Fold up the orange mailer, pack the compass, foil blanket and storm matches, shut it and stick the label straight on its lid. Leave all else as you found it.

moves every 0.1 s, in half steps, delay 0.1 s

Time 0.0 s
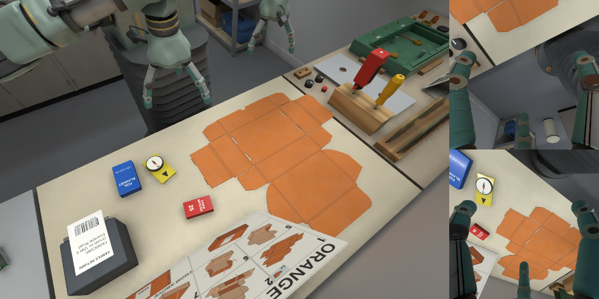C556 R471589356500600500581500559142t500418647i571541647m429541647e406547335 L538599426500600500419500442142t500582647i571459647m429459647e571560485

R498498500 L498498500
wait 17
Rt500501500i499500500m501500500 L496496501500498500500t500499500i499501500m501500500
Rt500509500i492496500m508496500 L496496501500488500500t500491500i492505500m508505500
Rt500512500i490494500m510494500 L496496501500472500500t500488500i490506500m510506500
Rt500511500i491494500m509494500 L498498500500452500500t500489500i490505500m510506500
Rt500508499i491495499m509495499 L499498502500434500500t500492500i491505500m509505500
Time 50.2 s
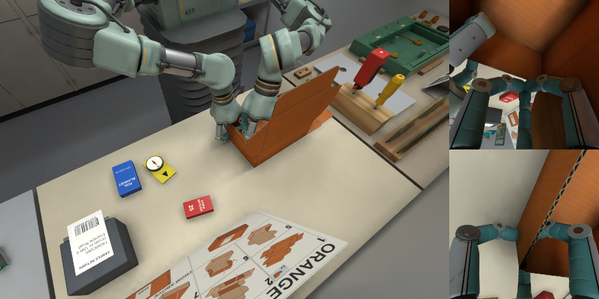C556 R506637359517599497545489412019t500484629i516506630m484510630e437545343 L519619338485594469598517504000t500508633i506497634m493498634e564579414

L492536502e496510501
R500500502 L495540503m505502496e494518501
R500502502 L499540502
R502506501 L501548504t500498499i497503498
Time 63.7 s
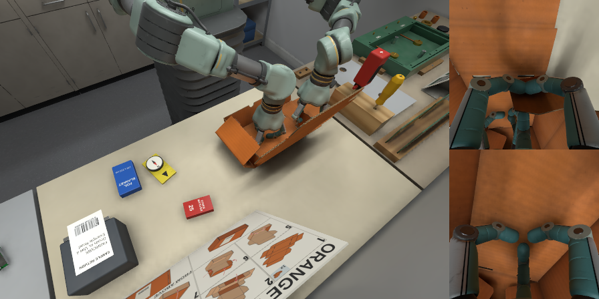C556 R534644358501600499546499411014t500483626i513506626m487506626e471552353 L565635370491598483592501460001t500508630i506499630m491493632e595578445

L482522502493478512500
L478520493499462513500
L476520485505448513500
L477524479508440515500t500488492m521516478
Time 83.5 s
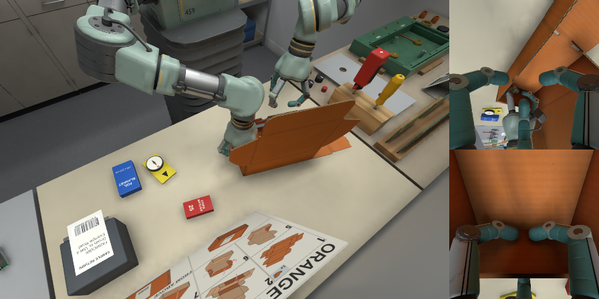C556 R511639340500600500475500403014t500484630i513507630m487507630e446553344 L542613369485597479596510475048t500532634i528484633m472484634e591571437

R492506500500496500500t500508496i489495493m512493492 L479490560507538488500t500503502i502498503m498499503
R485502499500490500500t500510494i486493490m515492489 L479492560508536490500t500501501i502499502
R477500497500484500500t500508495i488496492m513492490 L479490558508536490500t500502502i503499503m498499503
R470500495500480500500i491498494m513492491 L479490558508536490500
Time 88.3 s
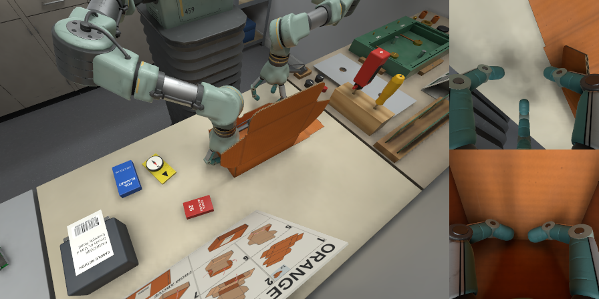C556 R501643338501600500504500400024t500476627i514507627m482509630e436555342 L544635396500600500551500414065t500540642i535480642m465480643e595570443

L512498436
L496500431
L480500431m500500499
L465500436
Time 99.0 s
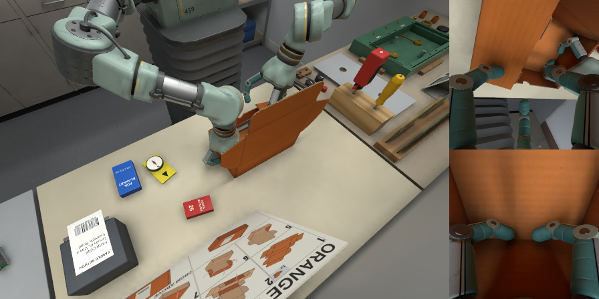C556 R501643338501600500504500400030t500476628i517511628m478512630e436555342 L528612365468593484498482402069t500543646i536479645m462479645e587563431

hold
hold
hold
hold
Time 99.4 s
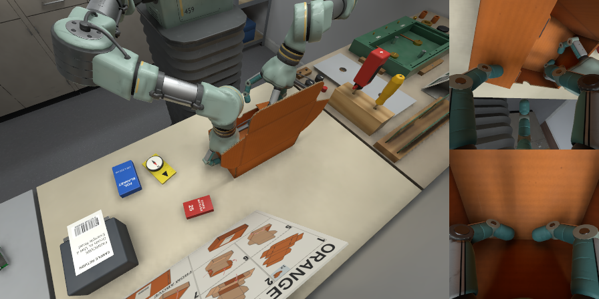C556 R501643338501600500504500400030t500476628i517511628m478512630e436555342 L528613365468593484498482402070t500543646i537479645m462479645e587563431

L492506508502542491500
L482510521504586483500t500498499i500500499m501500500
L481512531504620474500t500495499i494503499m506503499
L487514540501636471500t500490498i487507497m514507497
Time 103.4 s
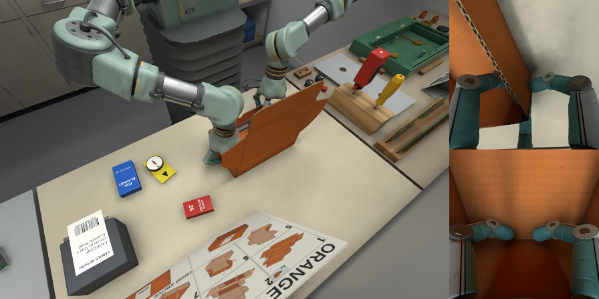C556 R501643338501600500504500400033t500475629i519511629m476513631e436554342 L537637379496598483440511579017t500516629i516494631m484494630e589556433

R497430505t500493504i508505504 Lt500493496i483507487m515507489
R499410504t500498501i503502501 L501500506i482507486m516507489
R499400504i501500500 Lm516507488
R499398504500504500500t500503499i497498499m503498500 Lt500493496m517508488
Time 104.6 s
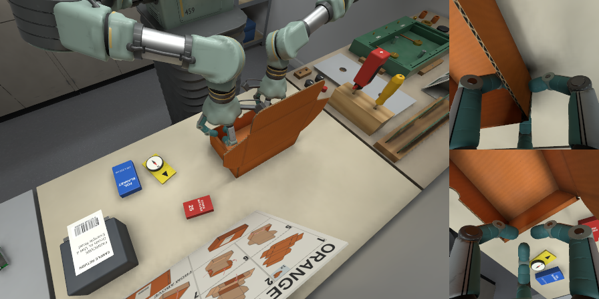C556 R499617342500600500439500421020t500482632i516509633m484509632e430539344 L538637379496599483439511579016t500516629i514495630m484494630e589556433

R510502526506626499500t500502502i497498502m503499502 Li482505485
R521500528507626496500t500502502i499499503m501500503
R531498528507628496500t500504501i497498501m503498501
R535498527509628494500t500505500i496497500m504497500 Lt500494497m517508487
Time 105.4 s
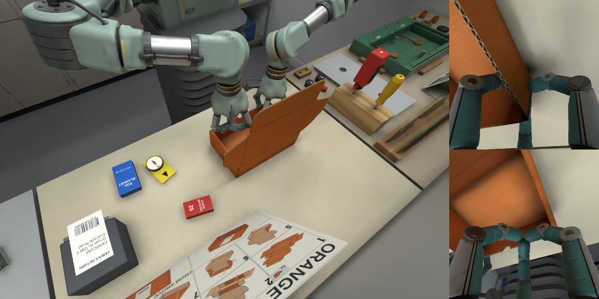C556 R507618350508600504418504557002t500490633i507504633m492505633e433549343 L537637379496599483439511579016t500515629i514495630m484493630e589556433

R561498525512616491500t500505500m504498500e539528501
R575494522514608489500t500503498i496498497m504498497
R593494519516598488500i495497496m505497496
R607492518517588486500t500503497i494497496m505497496 Lt500494498
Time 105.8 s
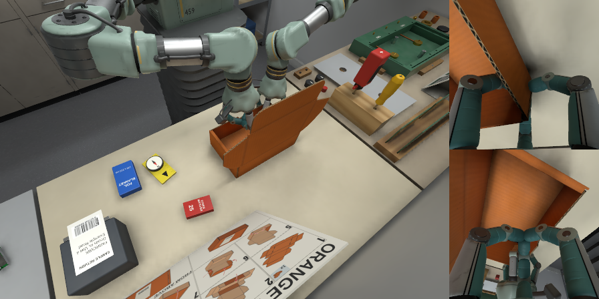C556 R517617354516599504468501595000t500492633i506504634m493504634e440553343 L538637379496599483439511579015t500515629i514495630m484493630e589556433

R615492518519582483500
R619492517516580482500
R617496518516578482500 Li481505483
R611502517515572484500
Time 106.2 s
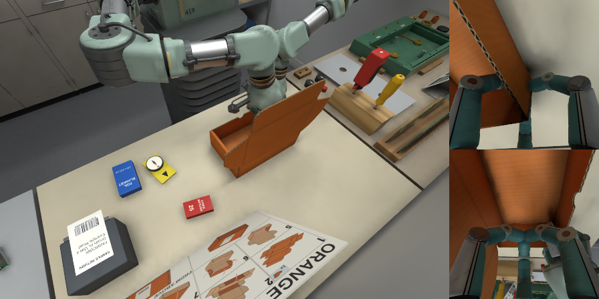C556 R537616356526596504515492599000t500492633i506503634m493504633e453559345 L538637379496599484439511579015t500515630i513495630m484493630e589556433

R587510512513556487500
R560516509510540489500m504497497
R532512505
hold
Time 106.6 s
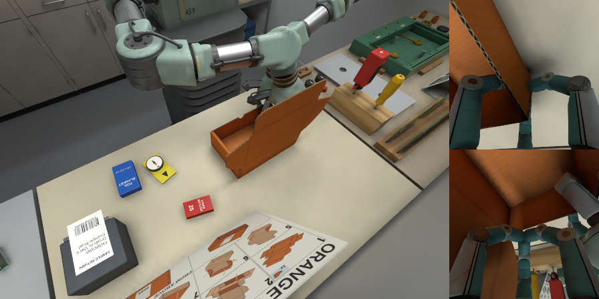C556 R551618358533594501543483589000t500492633i506503634m493504633e461564348 L538637379496599483439511579015t500515630i513495630m484494630e589556433

R502500501t500503498i496497496
hold
Ri496497497 Lt500495498
Rm503497497
R501504504500498500500 Li482505483
R506512509500492500500 Lm517507488
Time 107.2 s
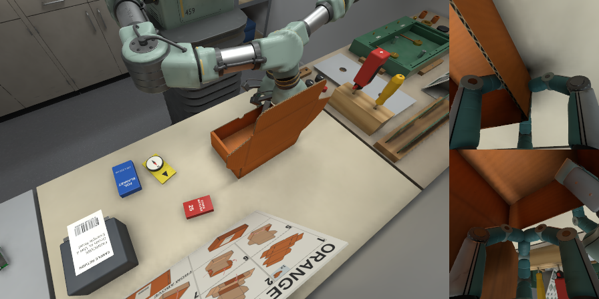C556 R552619358534594501545483588000t500492633i506503634m493504633e462564349 L538637379496599483439511579015t500515630i513495630m484494630e589556433

R509520512500490500500 Li481505482
R507522511
R501522506 L499502502
R499518502
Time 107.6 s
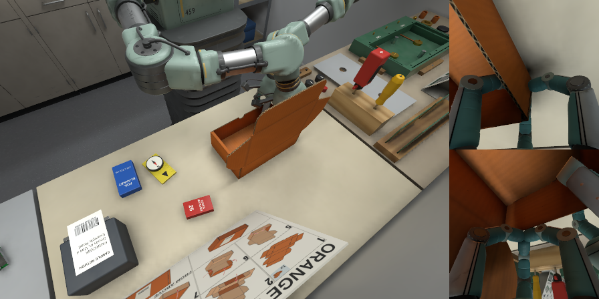C556 R553622360534594503541483589000t500492633i506503634m493504633e463566349 L538637379496599483439511579015t500515630i513495629m484494630e589556433

R498518500 L498504500
R498520500 L498504500
R498520500t500502499m503497498 Li484505484m516508489
hold
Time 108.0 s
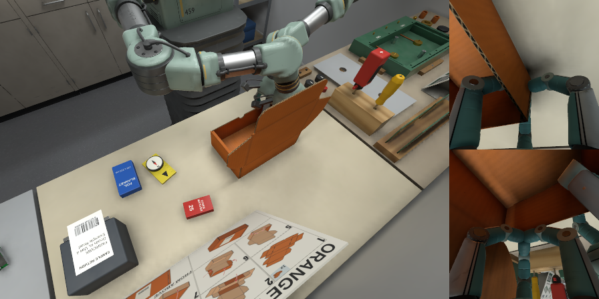C556 R553623360535594503541482590000t500492632i505503632m493504632e463567349 L538638379496599483439511579013t500515630i510495628m485493629e589556433

Ri497498498 Li486504486
hold
Ri498498498m502497498 Li486505487
Rm502497499 Lm516503491
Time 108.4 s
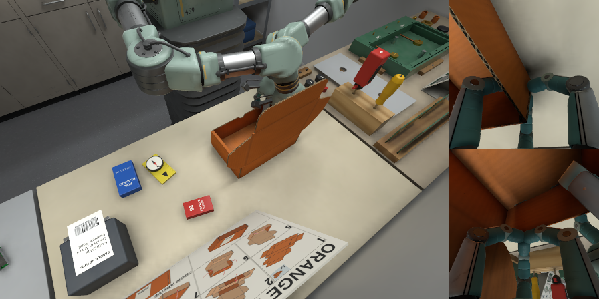C556 R553623360535594503541482590000t500492631i505504632m493504632e463567349 L538638380496599483439511579011t500514629i509495627m484497628e589557433

R500518500
R500524502t500501500i498497499 L498502499
R499530502 L498504499t500497499i487505488m515502492
R498536500 L498506499i488505489m514501493
R498540500 Lt500499500i491504492m510502495
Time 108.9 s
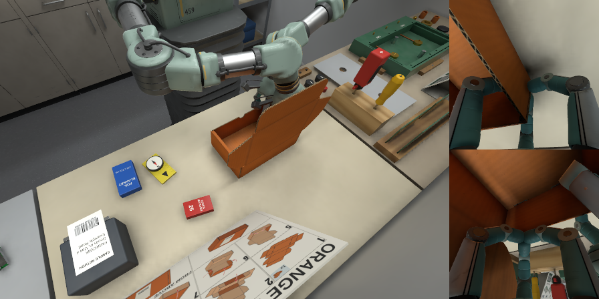C556 R553623360535594503541482590000t500492631i505503631m493504631e463567349 L538638380496599483439511579011t500514629i509495627m484497628e589557433

Rm501497499 Li497501498m504500499
Ri499497500m501497500 L498502499t500501500i500499500m500500501
L498498499t500502500i502498500m498499501
Ri500497500 L500490498t500504500i503498500m497498500
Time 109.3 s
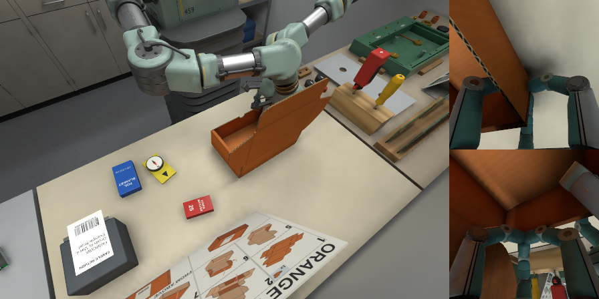C556 R553624360535594503541482590000t500492630i505504630m493504630e463568349 L538639380496599483439511579011t500514629i509495627m484497629e589557433

L501472496495506495500
Rt500500501 L503452495489512490500
Rm500498500 L507434494484522483500t500502502i504498503m500498502
Ri501497500 L508426492480526478500t500498503i502499505m502495504
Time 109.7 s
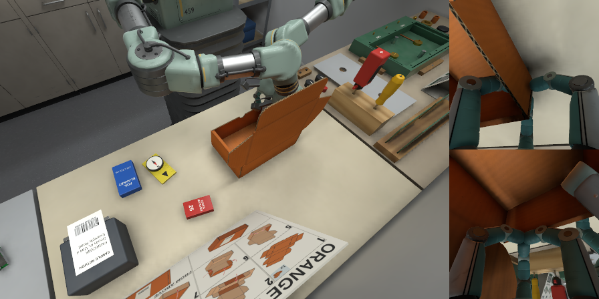C556 R553624360535594503541482590000t500492630i505504630m493504630e463568349 L538634379499598480443516581018t500518629i512493627m481495628e589552434

L510430491478528476500t500497503i501499505m503496504
L508438492480524478500t500500501i499500503m504498502
Ri501497501 L506456492486516485500i497502501m500498500
Rt500499502 L505472495i496502501
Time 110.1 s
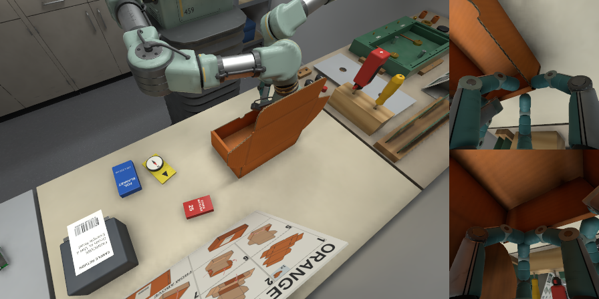C556 R553624360535594503541482590000t500492630i505504630m492504630e463568350 L539623378507595469458531585021t500522635i514492632m484491633e588543435

L503488497497504497500i496503500
Rm500498501 L502500500i496503500
L502504500i495503500
Rm499498501 L502508500i495502500
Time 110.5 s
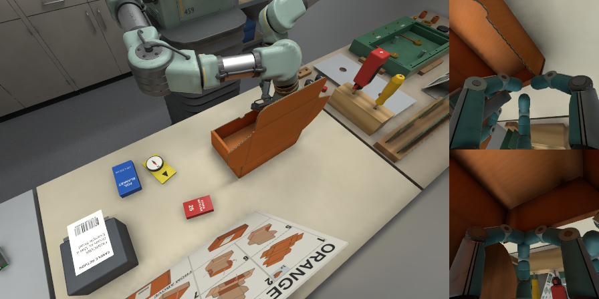C556 R553624360535594503541482590000t500492630i505504630m492504630e463568350 L540621377509594467461534586017t500519633i509495633m482490632e588542435

Ri502498501 L500510500i495502500
L500514500t500493497i493504494m508505496
L500522500t500496500i498501499m503501500
L500530502t500495501m504502501
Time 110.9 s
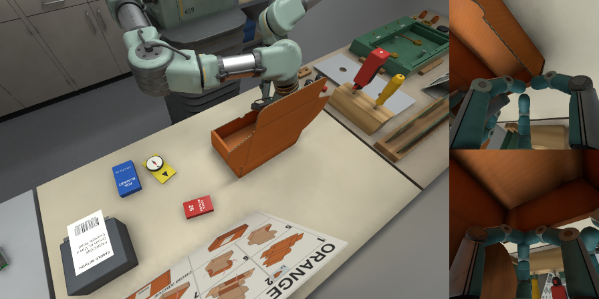C556 R553624360535594503541482590000t500492630i505504630m492504629e463568350 L540623377509594467461534586012t500518632i504498632m483490632e588542435

Rt500498502 L502536500m502501502
L503540497t500499504i501500502m503502501
Rm499498501 L507538494m504503500
Li502501501m504503500
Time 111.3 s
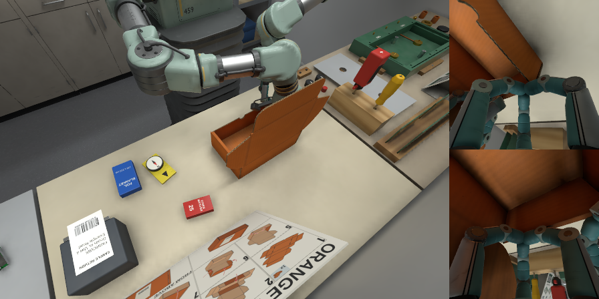C556 R553624360535594503541482590000t500491629i504503629m492503629e463568350 L539625378508594466461534586004t500509627i503496631m487492632e588544434

Lt500502506
Ri503500501
Rt500499502
Rm499499501 Li502501501
Lt500505505i499503499m503503498
Lt500504505i498504498m504504498
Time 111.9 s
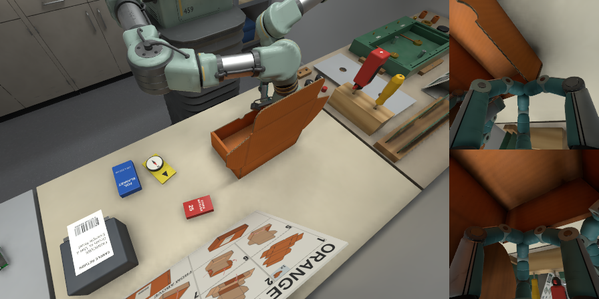C556 R553625360535594503541482590000t500491629i504503629m492502629e463569350 L539625378509594466461535585004t500508626i503495631m487491632e588544434

Rt500498502
hold
Rm498499502
Ri503501502
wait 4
R500518500t500498502 L509518496
R500504500t500496502i506503502m496500502 L509502496t500504507i500502500m504503500
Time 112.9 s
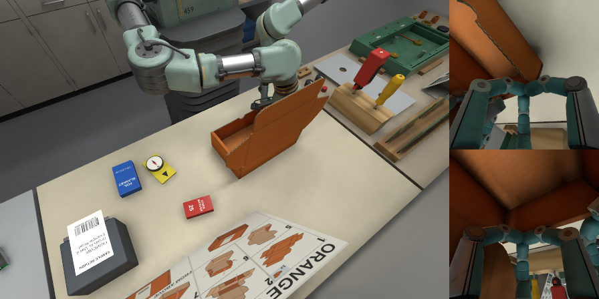C556 R553625360535594503541482590000t500491629i504503629m491502629e464569350 L539625378509594466461534586004t500509625i503496630m486492631e588544434

R500486500t500491503i511506503m492503503 L507482494t500505507i505499502m502502501
R500472500t500489503i515507504m488505504 L507468494t500505507i509496502m501500501
R499468504t500493501m492505502 L502468500i509496502
Rt500498500i507503502m497503501 Lt500503503m499499501
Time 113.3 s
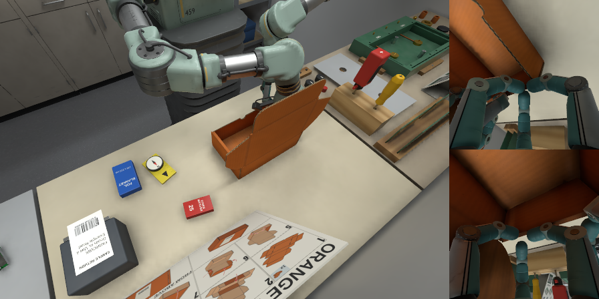C556 R554623359534594503541482589019t500481632i514508632m483505632e464567350 L540623376508594467461533586009t500514631i508495632m488493632e588542434

Rt500501500i501501500m501501500 Lt500501501
Rt500502500i498499500m503501500
Rt500502501i497499500m503500500
Rt500502500
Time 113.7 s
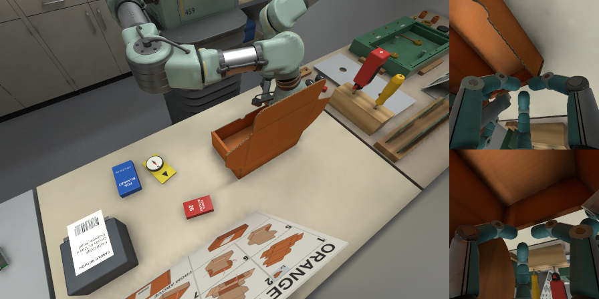C556 R553621360534594502541483590022t500481632i517509633m483508632e463565349 L540620377508594467461534586014t500515633i513493633m488492632e588540435

Rt500502500i498499500m502500500
hold
Ri499499500
Rt500501500i499500500m501500500
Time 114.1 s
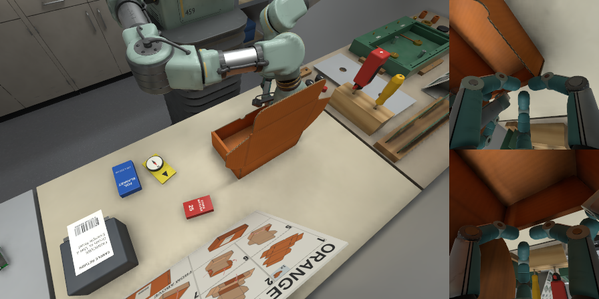C556 R553621360534594503541483590018t500483632i515508633m485508632e463565349 L540621377508594467461534586014t500515633i513493633m488492632e588541435

Ri499500500
Ri499500500 L499498502
Rt500501500i499499500m501500500
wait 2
R489488498498500500500t500505500i496498500m504498500
R478480493497500503500
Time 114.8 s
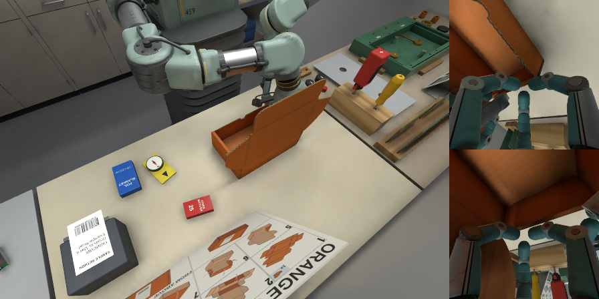C556 R553621360534594502541483590013t500486632i513507633m487507632e463565349 L540621377508594467461534586014t500515633i513493633m488492632e588540435

R453476482495502505500i495498500m504498500
R428480474494502508500t500504500i495498500m504498500 L498496500t500495500i496502500m503502500
R407488462492504510500t500504500i496497500m504498500 L501490496502498501500t500497498i497502498m503502498
R396494459491502512500t500504500i496497500m504498500 L506484488504494501500t500493496i491505494m509505494
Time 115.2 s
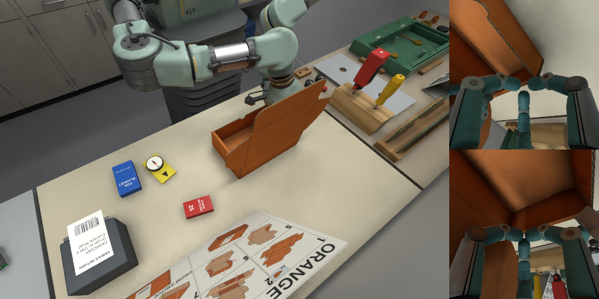C556 R544618355531595499542487590002t500491632i507505633m492505633e455561346 L540620377508594467461533586009t500512633i511494632m489494632e588540435

R391500456491502512500t500505500i496497500m504497500 L516486474509488504500t500495500i496502500m504502500
R391500456491502512500t500501499i498499498m501499499 L528494461514484505500t500497502
R391502456491504512500t500503498i496497496m504498497 L538508450518480506500t500498502i498501503m501501503
R391500458489504513500t500503497i495497496 L538518450518478506500t500496500i496502501m503502501
